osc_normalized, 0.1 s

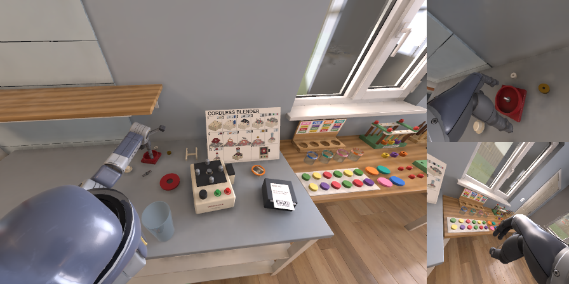R 477 -319 339, 34 -3 -94, 94 -8 34, 26, tips 15 26 125, 24 68 126, 6 67 125, -10 40 66, -21 39 60. L 472 673 71, 0 0 -100, -42 -91 0, 96, tips 15 11 123, 23 -100 126, 6 -104 126, -10 -40 66, -22 -39 60. Base. Head 30 39. Camera 107 43 656, 67 38 -64, 50 -87 0

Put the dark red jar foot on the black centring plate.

[0.000, 0.000, 0.000, 0.000, 0.000, 0.000, 0.45, 0.000, 0.000, 0.000, 0.000, 0.000, 0.000, 0.000, 0.000, 0.000, 0.000, 0.000, 0.000, 0.000, 0.000, 0.000, 0.018, 0.018, -0.037, 0.000, 0.000, 0.000, -1.00, 0.000, 0.000, 0.000, 0.000, 0.000, 0.000, 0.000, 0.000, 0.000, 0.000, 0.000, 0.000, 0.000, 0.000, 0.000, 0.000, 0.000, 0.000, 0.000, 0.000]
